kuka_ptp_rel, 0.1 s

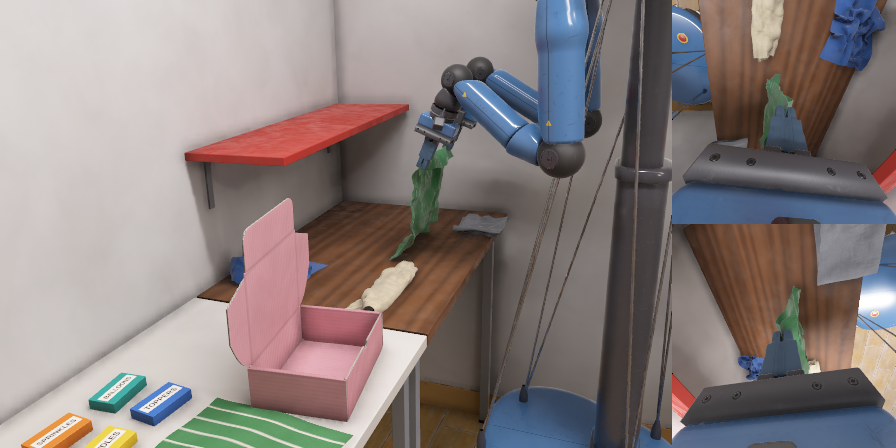R joints -21 -13 137 -8 -103 -72, 389 -129 283, 38 1 -93, -93 0 -38, 2. L joints -25 -12 136 -9 -103 -69, 387 114 283, 38 0 -93, 93 0 38, 2. Torso joints 841. Base. Camera -96 1639 642, 42 -86 -31, -91 -42 -5

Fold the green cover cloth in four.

R: PTP_REL {A1 -0.56, A2 -0.52, A3 1.33, A4 -0.23, A5 -0.88, A6 0.35}
L: PTP_REL {A1 -0.72, A2 -0.56, A3 1.51, A4 -0.30, A5 -1.05, A6 0.43}
L: GRIP(0.0)
